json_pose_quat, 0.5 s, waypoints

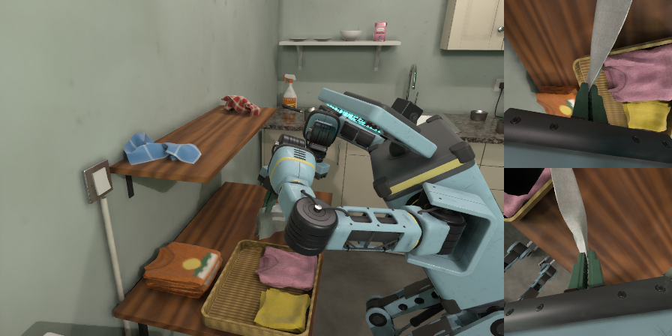R 436 -30 979, 27 -1 -96, 84 -48 24, 4. L 523 130 979, 31 3 -95, -83 50 -26, 3. Base. Camera 321 1062 1491, 24 -90 -37, -97 -26 -1
{"right": {"position": [0.436, -0.030, 0.979], "rotation": [0.074, 0.854, 0.502, 0.114], "gripper": 0.004}, "left": {"position": [0.523, 0.130, 0.979], "rotation": [0.143, -0.497, 0.853, -0.067], "gripper": 0.003}, "base": [0.000, 0.000, 0.000]}

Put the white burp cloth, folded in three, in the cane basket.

{"right": {"position": [0.488, 0.145, 0.972], "rotation": [-0.029, 0.721, 0.679, 0.133], "gripper": 0.005}, "left": {"position": [0.501, 0.329, 0.971], "rotation": [0.109, -0.682, 0.723, -0.002], "gripper": 0.005}}
